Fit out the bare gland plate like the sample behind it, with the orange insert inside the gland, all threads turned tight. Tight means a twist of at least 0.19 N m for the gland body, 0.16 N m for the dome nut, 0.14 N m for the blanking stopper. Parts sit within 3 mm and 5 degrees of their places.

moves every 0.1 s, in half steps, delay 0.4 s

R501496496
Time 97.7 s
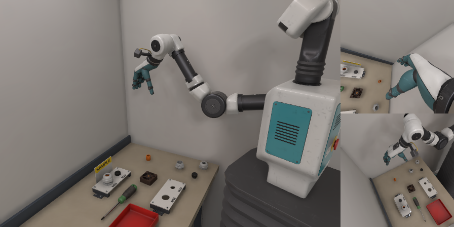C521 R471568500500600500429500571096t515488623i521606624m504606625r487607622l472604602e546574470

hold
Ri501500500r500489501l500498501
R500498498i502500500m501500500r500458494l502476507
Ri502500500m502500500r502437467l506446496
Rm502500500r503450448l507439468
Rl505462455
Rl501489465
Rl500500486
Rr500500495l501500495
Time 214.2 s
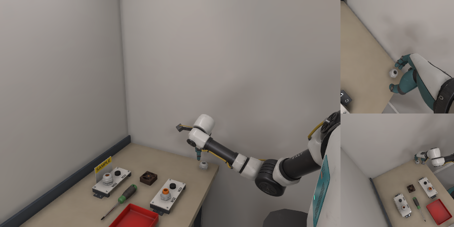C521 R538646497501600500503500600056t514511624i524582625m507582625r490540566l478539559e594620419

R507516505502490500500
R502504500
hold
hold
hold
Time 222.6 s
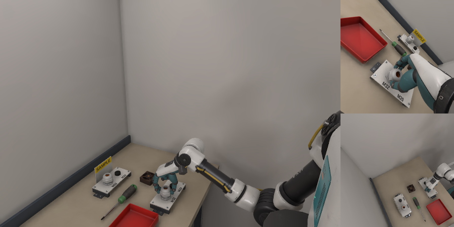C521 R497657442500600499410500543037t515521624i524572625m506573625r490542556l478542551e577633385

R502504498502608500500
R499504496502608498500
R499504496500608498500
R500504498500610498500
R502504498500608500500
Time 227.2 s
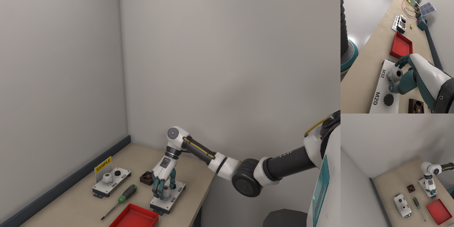C521 R497657443500600500453500412059t515510624i524584625m506584625r490540566l479539560e562613412

R504496497500504500500t500499500m500498499
R502498498500506500500t501506499i499497499m500495498r500500499l500500499
R502498498500518500500t502513497i499493498m500492497r500500497l500500497
R502496500502552500500t502518496i499492498m500490497
R502496500502584500500r500500497l501500497
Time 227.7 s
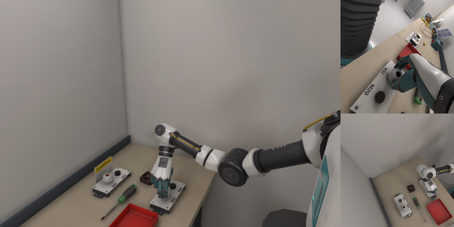C521 R497657442500600500474500403040t515518625i524573626m506575626r490540566l479539560e556608412

R504496497500604500500i499491498m500489497r500500497l501501497
R504496497500612500500
R502496498500616500500r500500497l500500498
R502496498500616500500t503516497l500500498
R501496496502616502500r500501497l500500498
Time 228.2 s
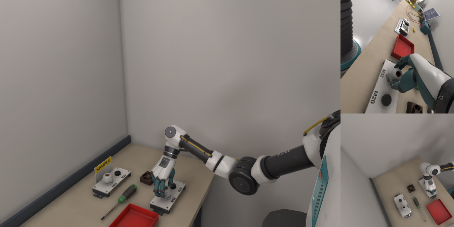C521 R497657442500600500430500428038t514520624i523572625m506574625r490540562l479539556e570619410

R501496496502616500500
R501496496502614500500
R501496496500616500500r499501499l500501499
R501496496502614500500
R501496496502616498500
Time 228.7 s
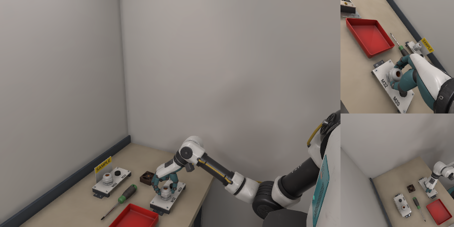C521 R497657442500600499402500520038t514520624i524572625m506574625r490541558l479540552e581632393

R501496496502614498500t503517496r500501499l500501499
R501496496502616498500
R499496496502614498500
R499496496502616500500
R499496496500614500500
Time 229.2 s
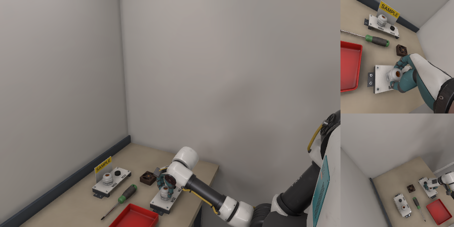C521 R497657443500600499464501593038t515520624i524571625m506574625r490542557l478541551e567631374

R499496496500616500500
R499496496500616498500
R500496498500608498500t502513498i499493499m500492498
R500494498500568498500t501504500i500498500m500497500
Rt501499500i500501500m500501500
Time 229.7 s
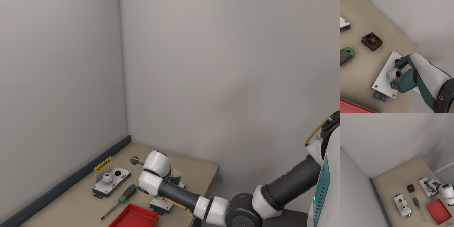C521 R497657442499600500558501581038t515520624i524571625m506574625r490542556l478542551e549619378

Rt501497500i500504500m500503500
Rt501496500i500505500m500505500
Rt501491500i500511500m500510500r500500503l500498504
Rt500493500i500509500m500507500r500499504l500499503
Rr500498507l501498506
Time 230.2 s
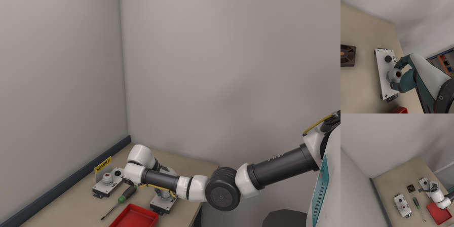C521 R497657442500600500590500543042t515517624i524573625m506576626r490542556l478542551e540608386

R502498498500496500500t500499500r500499504
R501498496500464500500r500501503l500500503
R499498496500422502500r500500502l500500502
R501498496500394500500r500500502
R503496495500386500500
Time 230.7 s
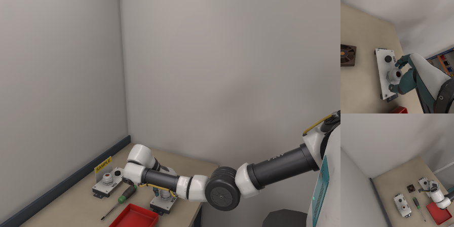C521 R497657443500600500590500544059t515510624i524584625m506584626r490541563l479539557e540608386

R503496495502386500500r500499501l501500501
R502496498502386500500r500499501
R500496500502386500500
R500496500500386500500
R502498498500384500500
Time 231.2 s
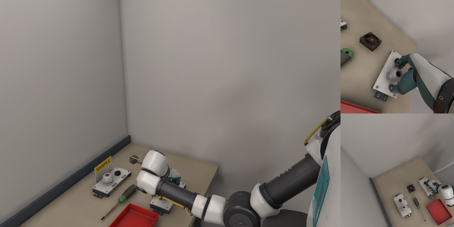C521 R497657442500600499527501596059t515510624i524584625m506584626r490541565l479539559e556625374

R502496498500384500500
R499496496500386502500
R499496496498386502500
R499498496498386500500
R500498498498386500500
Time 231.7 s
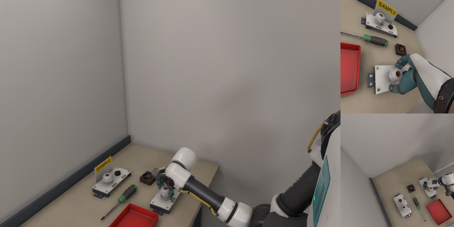C521 R497657442501600500433501575059t515510624i524584625m506584626r490540566l479539559e573633378

R500498498498386498500
R502496498498386498500
R500494498498386500500
R502496500498386500500
R502494498498388500500
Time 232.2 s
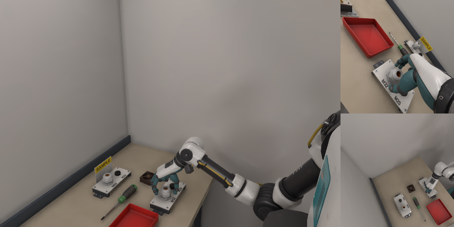C521 R497658442500600501401501485059t515510624i524584625m506584626r490540566l479539559e580628401

R501494496498394500500t500501500i500498500m500498499
R499494496498422500500t500512500i500488500m500488499
R501494496500462500500i500488500m500488500
R504494497502492500500t500511500i500488500m500488500
R504496497t500497500i500495500m500495500
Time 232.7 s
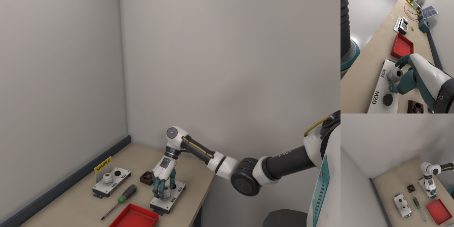C521 R497658442500600500457500410059t515510624i524583625m506584625r490540566l479539559e561612412

R502496498500506498500t501503499i500499500m500499499
R502496498500506498500t501511498i499497499m500496498r500500498l500500498
R502496500500530500500t502519497i499494499m500494498r500500497
R502496498502566500500t502518497m500493498l501500497
R502496498502594500500t502519497i499491498m500490498r500500497
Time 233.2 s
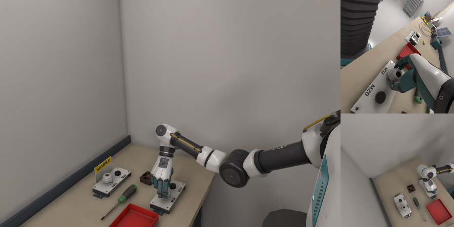C521 R497657442500600500472500404042t515515625i524572626m506572626r490540566l479539559e556609412

R503496495500608500500t502517497i499489498r500500497l501501498
R501498496500612502500l500500498
R501498496500614502500m500490497r500500497l500500498
R501498496500614500500
R501498496500614500500t504518497i498490498r500501497l500501498
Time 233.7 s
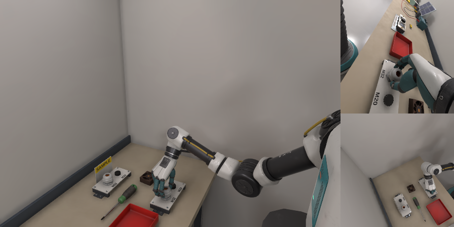C521 R497657442501600500424501435038t514519624i524572626m506573626r490540561l479539556e572620409

R501498496502614500500
R501498496502614500500
R501498496502616498500r499501499l500501498
R499498496502616498500
R499498496502614498500
